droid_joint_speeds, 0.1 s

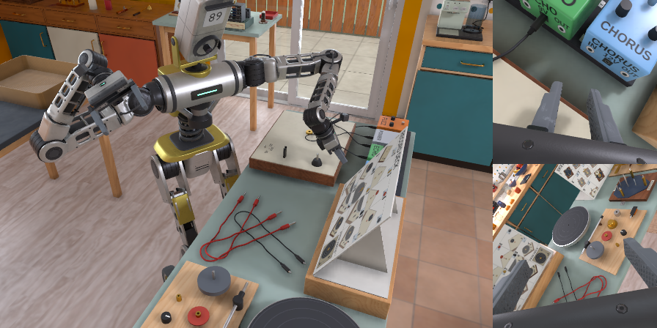R joints 18 76 57 143 -86 102 69, 299 -331 432, 90 5 -43, -15 -89 -43, 110. L joints 100 74 -119 127 -130 89 119, 387 395 95, 28 49 -82, 87 -50 0, 31. Torso joints 391. Base. Camera 1273 -551 948, -70 42 -58, 52 85 -1

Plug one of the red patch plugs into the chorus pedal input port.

[0.00, 0.02, 0.00, -0.01, 0.01, -0.01, 0.01, 0.00, -0.23, -0.90, 0.37, -0.30, 0.66, 0.33, 0.85, 0.71, -0.004, 0.000, 0.000, 0.00]
